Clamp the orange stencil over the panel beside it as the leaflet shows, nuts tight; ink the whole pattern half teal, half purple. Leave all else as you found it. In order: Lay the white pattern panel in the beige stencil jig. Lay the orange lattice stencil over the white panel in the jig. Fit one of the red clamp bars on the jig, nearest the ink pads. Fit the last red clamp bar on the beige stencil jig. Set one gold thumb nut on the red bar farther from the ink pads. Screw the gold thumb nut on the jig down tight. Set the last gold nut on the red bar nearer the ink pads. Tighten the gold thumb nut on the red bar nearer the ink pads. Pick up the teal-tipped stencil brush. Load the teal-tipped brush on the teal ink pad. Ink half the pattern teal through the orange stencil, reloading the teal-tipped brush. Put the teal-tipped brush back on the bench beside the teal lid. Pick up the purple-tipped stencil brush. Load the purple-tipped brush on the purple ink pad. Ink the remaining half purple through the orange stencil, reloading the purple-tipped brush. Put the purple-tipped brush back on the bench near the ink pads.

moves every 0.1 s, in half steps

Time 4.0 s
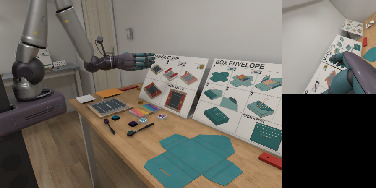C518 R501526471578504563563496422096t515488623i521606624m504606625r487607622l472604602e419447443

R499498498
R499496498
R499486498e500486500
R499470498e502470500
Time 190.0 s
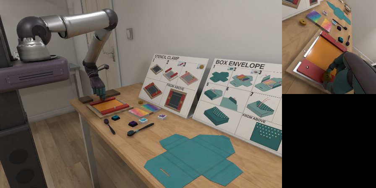C518 R433592524500600500549500413011t511528624i516563626m507545562r490543556l478542551e460482499

R499498498500518500500
R499498498500512500500
Rt512541480
hold
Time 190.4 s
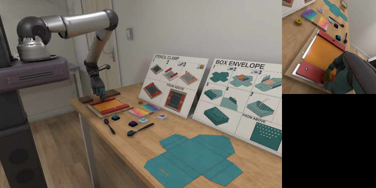C518 R433592524500600500543500410010t510528624i516563625m507545562r490543556l478542551e460482498

hold
R499498498500506500500t514541479i508460477
R499498498500512500500
R499498498502516500500
R499498498502518500500
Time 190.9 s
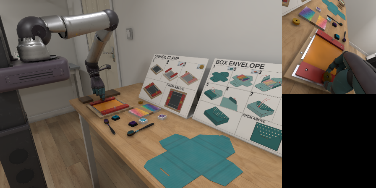C518 R433592524501600500539499408010t510529623i516563625m507545562r490543556l478542551e461483498

R499498498502518500500
R499498498500518500500t516541479
hold
R499498498500508502500
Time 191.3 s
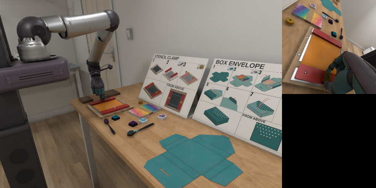C518 R433592524501600500530499405010t509529623i516563625m507545562r490543556l478542551e462484497

Rt518541479
hold
hold
Rt519542479i508461478
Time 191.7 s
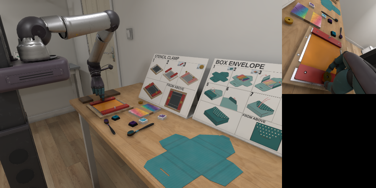C518 R433592524500600499529499404010t509529623i516563625m507545562r490543556l478542551e462484497

Rt515532487i505469485
Rt505512497i501489496
R498498500t500499500i500501500
Rt500497500i500503500
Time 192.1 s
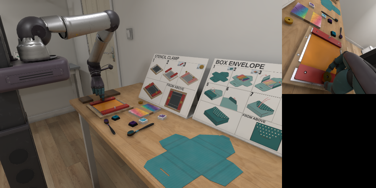C518 R433592524500600499529500404012t508528623i516564625m507545562r490543556l478542551e462484497

Rt501495500i500504500
Rt504490500i500509500m500499505r500498503l500498504
Rt505493501i499510500m500499506r500497504l500499503
Rt504497501i499505500m499500507r500498506l501498506
